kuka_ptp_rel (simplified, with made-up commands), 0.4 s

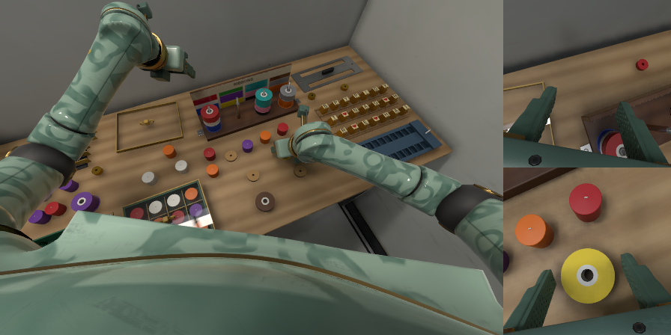R joints 48 27 -74 106 49 -88 -100, 462 -53 31, 46 18 -87, 35 -94 -1, 72. L joints 41 37 -27 107 66 -107 -114, 572 278 181, 57 -1 -82, 1 -100 1, 65. Torso joints 353. Base. Camera 122 9 568, 43 6 -90, 14 -99 0

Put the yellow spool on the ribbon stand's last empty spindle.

R: PTP_REL {A1 -0.65, A2 -0.26, A3 -0.65, A4 -1.70, A5 -1.75, A6 2.25, A7 -0.80}
